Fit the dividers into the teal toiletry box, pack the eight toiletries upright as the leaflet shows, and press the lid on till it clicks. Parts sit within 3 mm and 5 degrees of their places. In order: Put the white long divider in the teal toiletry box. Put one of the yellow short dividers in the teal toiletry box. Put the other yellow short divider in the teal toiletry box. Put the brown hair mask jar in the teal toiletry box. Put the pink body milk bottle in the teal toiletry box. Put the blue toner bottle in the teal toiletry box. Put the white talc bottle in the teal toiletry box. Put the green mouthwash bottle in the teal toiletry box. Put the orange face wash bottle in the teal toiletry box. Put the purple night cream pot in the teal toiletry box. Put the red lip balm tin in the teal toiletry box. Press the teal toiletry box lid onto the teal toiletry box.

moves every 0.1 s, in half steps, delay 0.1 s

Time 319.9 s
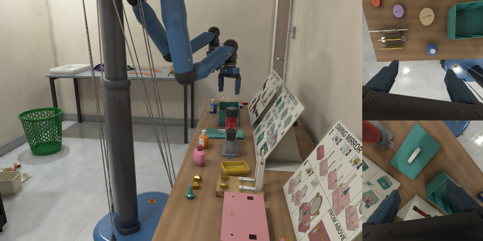C519 R566591639501600501431500572094e509558589 L558578736505600502460504408094e489546697

hold
R501498486499504498500 L495500503502504499500
R505498465498510497500 L487504505502510499500
R511496441499518494500 L478506510503518498500
R517494419499526489500 L470508512505526497500
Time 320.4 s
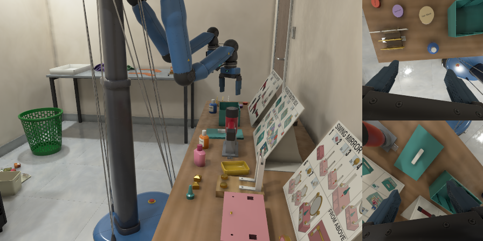C519 R568591634503600500435502576094e508559587 L556579737506600503455505411094e488547697

R519494402498532488500 L463510516507530496500
R519494395498534488500 L460512518508532498500
R520492392497534486500 L459514521510534497500
R522492391497534486500 L459514521510534497500
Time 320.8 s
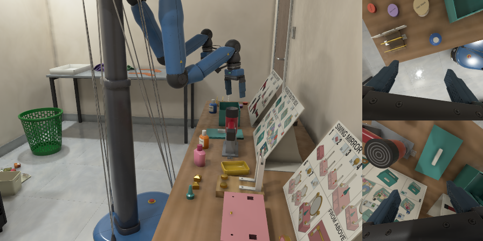C519 R572590613511599498455507589094e500560580 L548581740509599507436511424094e481550696

R522494391498534485500 L459514521509534500500
R521494390498534485500 L461514520510534501460
R522492389498534485500 L459514521510534501460
R523492391500534484500 L459512521509534500460
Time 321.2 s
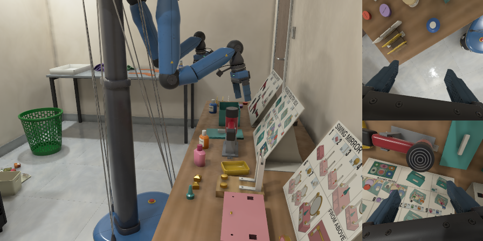C519 R576588589521598493480511597094e492560576 L539584745513599511418516445094e473554693

R522492389500534484500 L458512519508534502500
R521492390501534486500 L458514519509534504460
R523492391503534485500 L459514521507534505460
R523492391502534483500 L459514521506534506467
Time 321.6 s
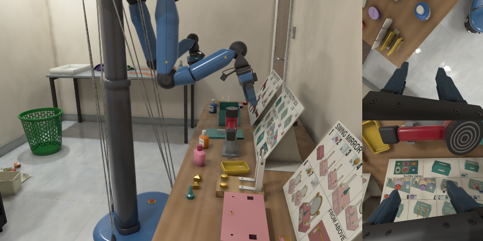C519 R581587564529595489507510599094e489560578 L530587749514598514406518469050e466556691

R523492393502532483500 L459512521506536506500
R522492400503530485500 L458514519506536506500
R518494414504526486500 L458514519504534507500
R514494435503520489500 L459514521502534508500
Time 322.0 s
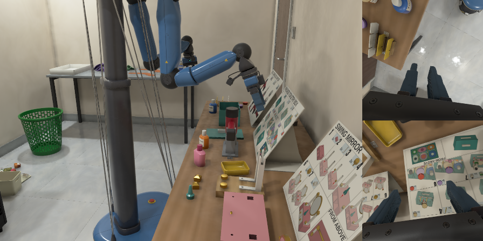C519 R585585542537592484531504595094e493560578 L520590754514598514401514497024e462557689

R508496461501512493500 L457514522502534508500
R505498484 L457514522503534510500
L458514519503534510500
L458514519500534509500
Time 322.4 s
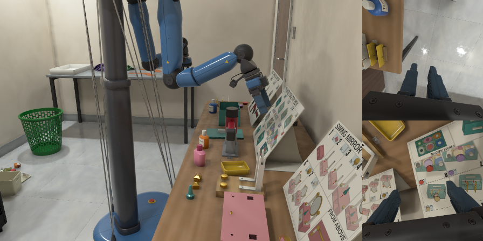C519 R587585535539590482538502592094e496560577 L510594759510599512404507526024e459558690

L461514520499534507500
L462510519501532506500
L469508515501526506500
L476508511501518506500
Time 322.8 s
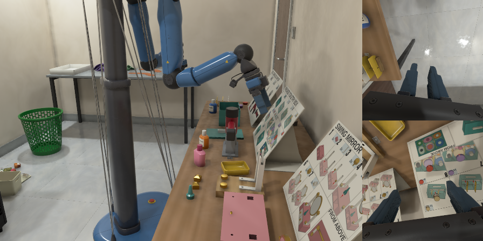C519 R587585535539590482538502592094e496560577 L503596763509599510411503546024e458558690

L486504508500510504500
hold
L500500500500502500500
hold
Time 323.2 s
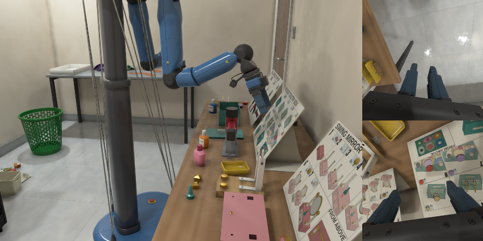C519 R587585535539590482538502592094e496560577 L500597764507599509415501552024e457558691

hold
B500501497
B499504491
B498507482
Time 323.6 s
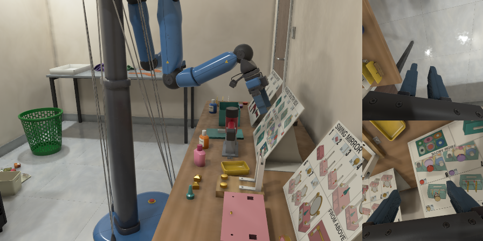C519 R586585534539590482539502592094e496560577 L501597764507599509415501553024e458558691

B497511472
B496515463
B495518455
B494521447
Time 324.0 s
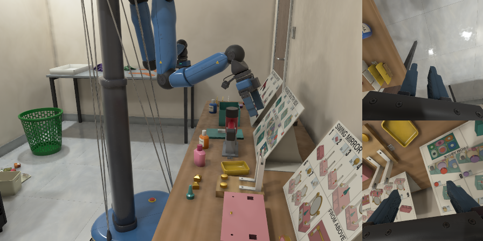C519 R574585526537590478547502588094e489560578 L511597763508599509421501561024e460558694

B494523440
B494526434
B494528430
B493530426
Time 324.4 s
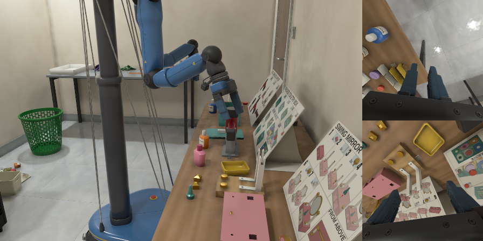C519 R544585512532590470565502576094e471560581 L534597757510599507436501577024e470558701

B493530422
B493531420
B493532420
B492532420
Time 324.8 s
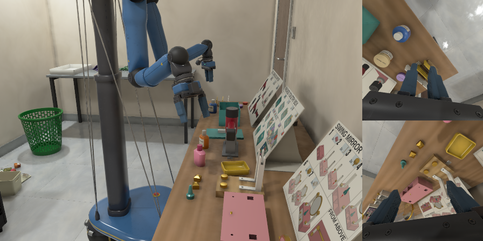C519 R512585505525590464580502560094e458560587 L554597747511599505453501589024e479558705

B493530422
B493529425
B493529428
B493527433
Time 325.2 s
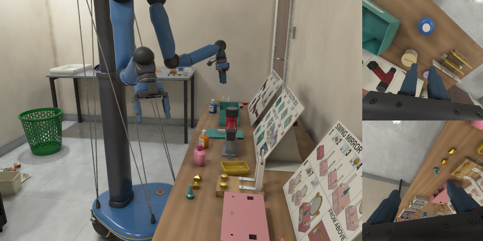C519 R476585506516590460592502540094e442560598 L573597730511599502476501597024e491558708

B494524439
B495521446
B496518453
B496515461
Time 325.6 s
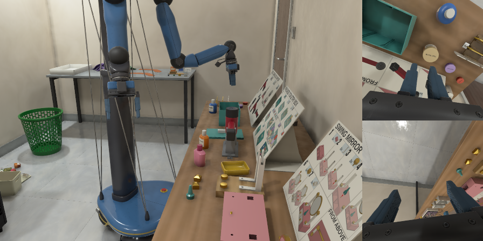C519 R449584512508590457597502523094e432560609 L585597715512599500493501600024e500558708

B497511470
B498508479
B498505489
hold
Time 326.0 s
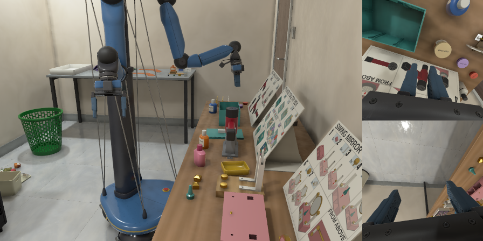C519 R437585516504590457599502514094e427560616 L590597707512599499502501600024e506558707

hold
hold
hold
L500502509502506499500
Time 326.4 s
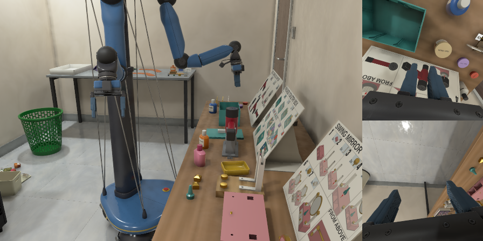C519 R437585516504590457599502514094e427560616 L590597707512599499502501600024e506558707

L499502519503516498500
L499504531503524498500
L498504538505528497500
L498506542505532497500
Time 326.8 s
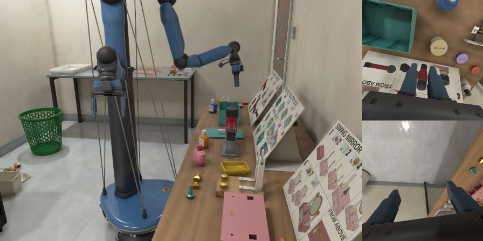C519 R437585516504590457599502514094e427560616 L590598712513599499516499599024e505558708

L499506544508534498500
L498506545508536498500
L498506545508536498500
L499508547508536498500
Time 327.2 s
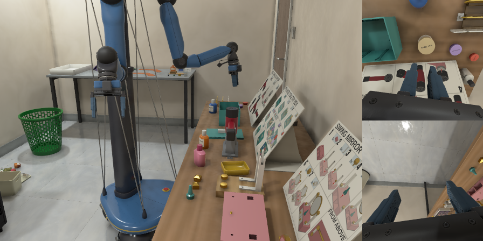C519 R437585516504590457599502514094e427560616 L589600723515599501544492589024e503558710

L497508548509536500500
L496506546509536500500
L498506545509536500500
L499506547507536501500
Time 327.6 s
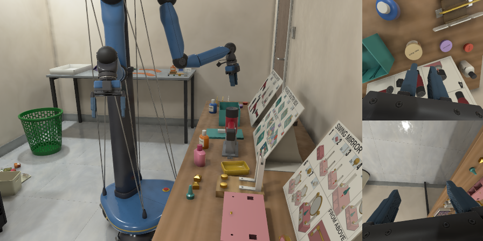C519 R437585516504590457599502514094e427560616 L589601732516599503564488575024e503558711

L499506547507536501500
L499506547506536503500
L499506547507536505500
L498508545506536506500
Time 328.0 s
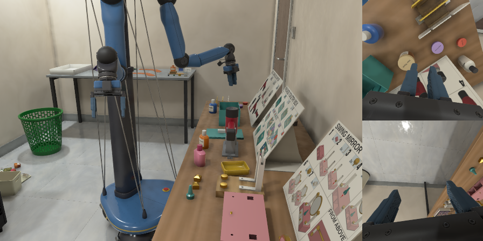C519 R437585516504590457599502514094e427560616 L589603743515599503583486554024e505557714

L498508545504536507500
L498506545504536507500
L498506545504536507500
L498508545502536508500
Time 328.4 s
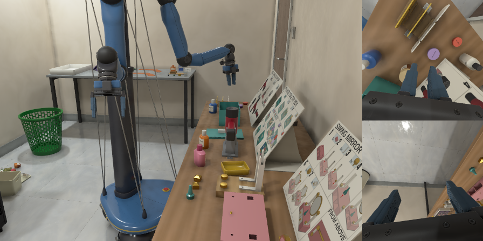C519 R437585516504590457599502514094e427560616 L588604753511599502595489529024e509556718

L498510545502536508500
L498510545500536509500
L498512545500536509500
L497522543500534509500
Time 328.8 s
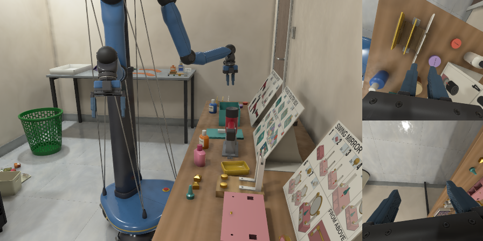C519 R437585516504590457599502514094e427560616 L588607763505600501600495501024e514554723

L497532536499528507500
L499538523500518504500
L501540511501510502500
L499526503
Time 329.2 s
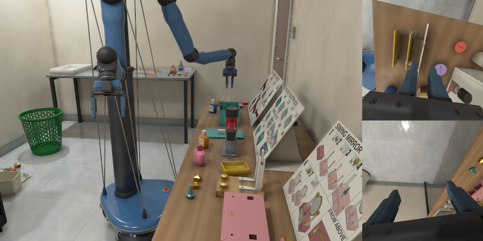C519 R437585516504590457599502514094e427560616 L587614769500600500599500483024e519551728

hold
hold
L500500500
hold
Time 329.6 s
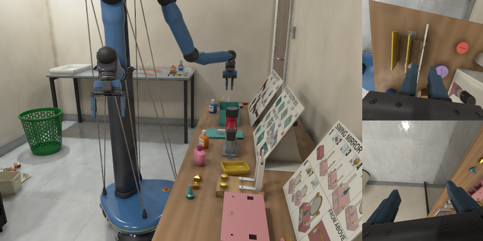C519 R437585516504590457599502514094e427560616 L587617769500600500598500482024e519551728

L500502500
L498516501
L497536504
L496550505499498498500
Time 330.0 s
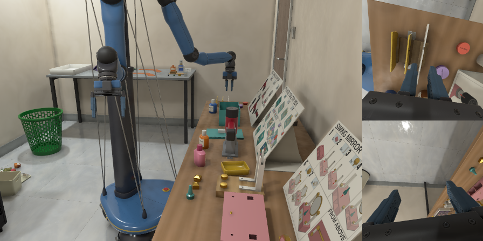C519 R437585516504590457599502514094e427560616 L587620770500600500598500482024e520551728

L497556504
L499552503
L498544501500500500500
L498534501
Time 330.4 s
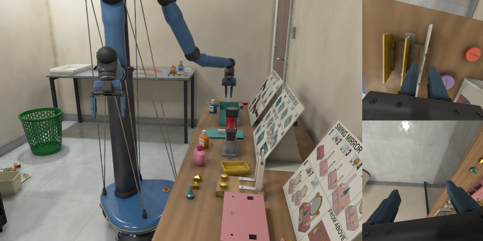C519 R437585516504590457599502514094e427560616 L587632770500600500599500483024e522549730

L500524500
hold
hold
L500500500
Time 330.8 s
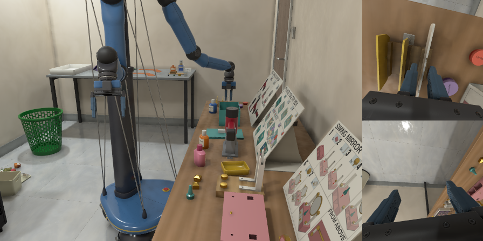C519 R437585516504590457599502514094e427560616 L587636770500600500599500483024e523548731

L500500500500500500476
L500500500
hold
hold
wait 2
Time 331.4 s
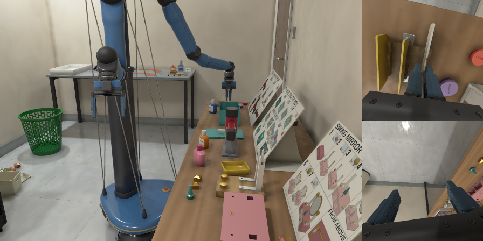C519 R437585516504590457599502514094e427560616 L587636770500600500599500483004e523548731

hold
hold
L500480500
L499458498
L497440490
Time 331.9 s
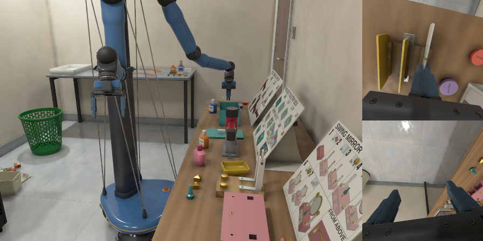C519 R437585516504590457599502514094e427560616 L587634770500600500599500483002e523549730

L496434477499500498500
L492438449500498496500
L488448422501498493500
L485458408502498492500
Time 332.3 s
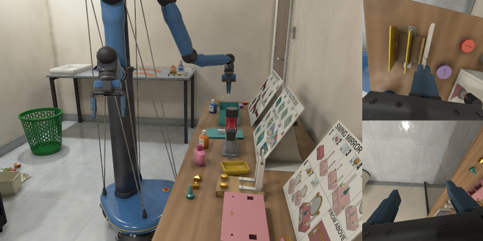C519 R437585516504590457599502514094e427560616 L586621765503600500599498483002e516553725

L484462401501498493500
L483466400499500494500
L484470401499500494500
L484472399498498497500
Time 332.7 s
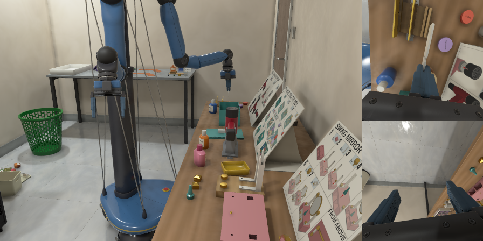C519 R437585516504590457599502514094e427560616 L582612744508600501598492484002e503558714

L484474399
L483478397497498499500
L482482395497498502500
L482484395498498505500
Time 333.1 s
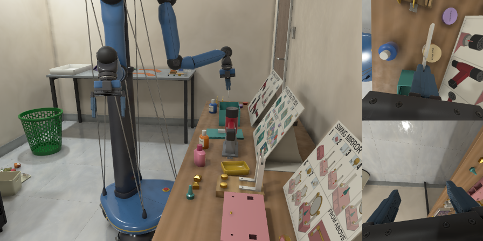C519 R437585516504590457599502514094e427560616 L578605719510599501599490486002e493560708

L482486395498498508500
L482492395498500508500
L485496396498500508500
L485506403498498508500
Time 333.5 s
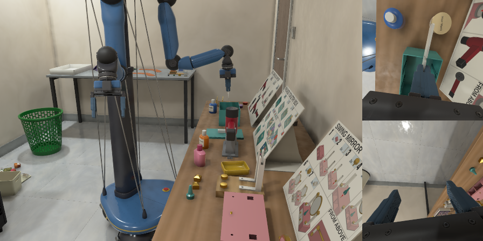C519 R437585516504590457599502514094e427560616 L575603699506600501599494487002e493560706

L486518418498498508500
L491532448
L498538476
L501524493498500501500
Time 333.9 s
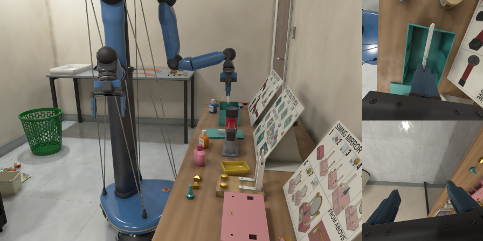C519 R437585516504590457599502514094e427560616 L572607682501600500599499488002e495559704

L499508498
hold
hold
L500516500
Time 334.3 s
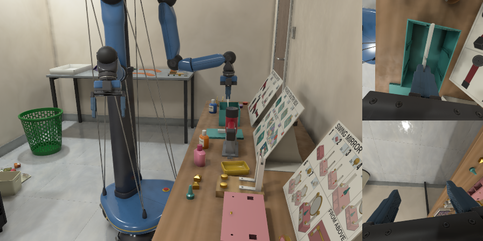C519 R437585516504590457599502514094e427560616 L572610681500600499599500488002e495559704

L500534500
L500544500500502500500
L500546500
L500546500
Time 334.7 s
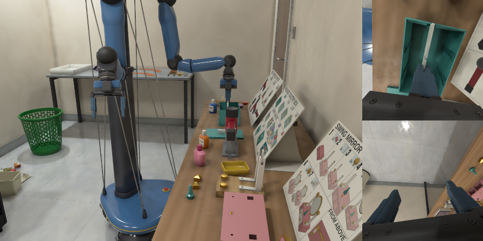C519 R437585516504590457599502514094e427560616 L572616681500600500599500487002e495559704

L500544500
L500544500
L500544500
L500542500
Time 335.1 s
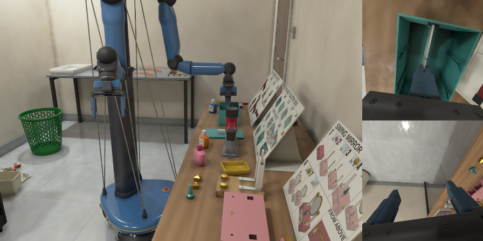C519 R437585516504590457599502514094e427560616 L572627681500600500599500487002e496559704

L500538500
L500530500
L498522501
hold
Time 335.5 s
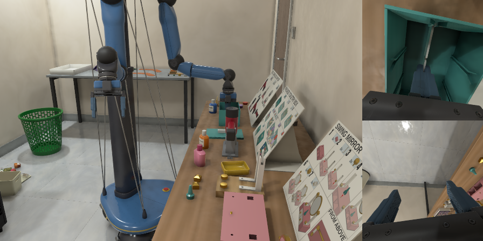C519 R437585516504590457599502514094e427560616 L572636681500600499599500487002e497559703

hold
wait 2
L500504500500500500512
hold
hold
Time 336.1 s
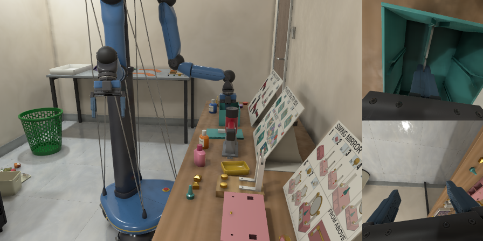C519 R437585516504590457599502514094e427560616 L572636681500600499599499487002e497559703

hold
hold
L500500500
hold
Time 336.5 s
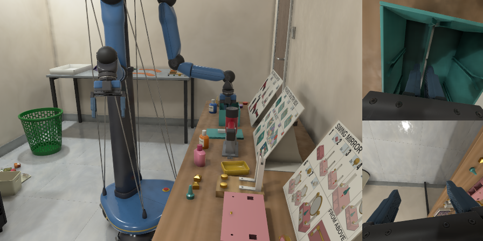C519 R437585516504590457599502514094e427560616 L572637681500600499599499487014e497559703

hold
hold
hold
L500478500
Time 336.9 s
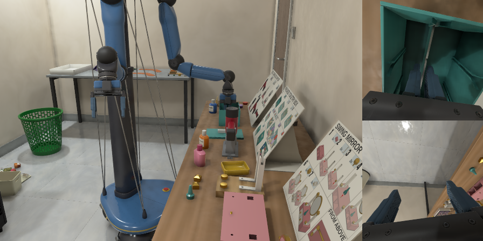C519 R437585516504590457599502514094e427560616 L572637681501600499599499487014e497559703

L500456500
L500442500
L500436500501500502510
L500434500
